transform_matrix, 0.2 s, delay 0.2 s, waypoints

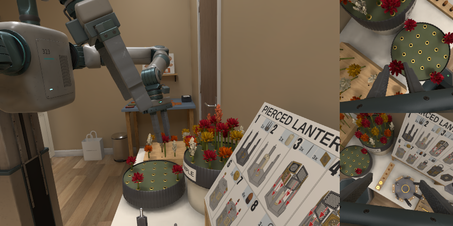R 515 -390 417, 34 16 -93, 43 -90 0, 128. L 517 31 178, 16 -13 -98, -65 -76 0, 38. Base. Camera 613 -780 475, -8 97 -23, 100 7 -5
right matrix: 0.834 0.433 0.342 0.515 0.401 -0.901 0.163 -0.390 0.379 0.001 -0.926 0.417; gripper: 0.128
left matrix: 0.742 -0.651 0.160 0.517 -0.638 -0.759 -0.132 0.031 0.207 -0.004 -0.978 0.178; gripper: 0.038
base: 0.000 0.000 0.000

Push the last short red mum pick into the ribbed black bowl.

right matrix: 0.834 0.433 0.342 0.515 0.401 -0.901 0.163 -0.390 0.379 0.001 -0.925 0.418
left matrix: 0.737 -0.657 0.158 0.517 -0.643 -0.754 -0.134 0.031 0.207 -0.003 -0.978 0.158; gripper: 0.032
